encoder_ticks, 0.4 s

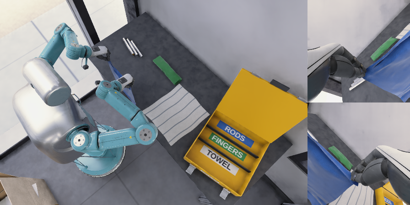R joints 106 39 -70 138 61 -102 85, 436 -107 298, 20 2 -98, 97 11 20, 0, tips 15 39 125, 21 46 124, 8 49 126. L joints 94 37 -58 138 57 -110 78, 438 119 298, 20 -2 -98, -97 11 -20, 0, tips 14 -45 125, 21 -49 125, 5 -46 125. Torso joints 265. Base. Camera 230 -642 1339, 21 33 -92, 77 -63 -4
3251,2486,1246,3614,2747,886,3016,0,15,39,125,21,46,124,8,49,126,3115,2468,1391,3622,2699,796,2931,0,14,-45,125,21,-49,125,5,-46,125,265,0,0,2048

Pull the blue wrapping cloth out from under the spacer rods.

3227,2489,1228,3614,2731,896,3017,0,19,70,110,19,28,115,5,38,119,3122,2493,1341,3623,2704,841,2944,0,19,-77,110,19,-27,114,5,-36,119,264,0,0,2048
